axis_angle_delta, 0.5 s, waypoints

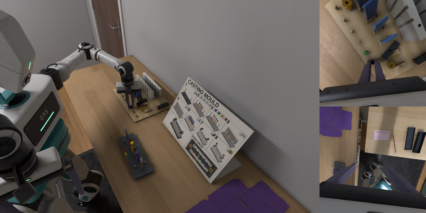R 319 -300 313, 0 0 -100, -82 -57 0, 128. L 376 388 31, 0 0 -100, 99 17 0, 13. Base. Camera 599 -490 822, -4 74 -67, 100 6 0

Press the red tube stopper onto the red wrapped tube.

right position: 0.0 0.0 0.0; rotation: -0.95 0.32 -0.01 0.1
left position: 1.8 -3.0 2.9; gripper: 0.0
base: 0.0 0.0 0.0
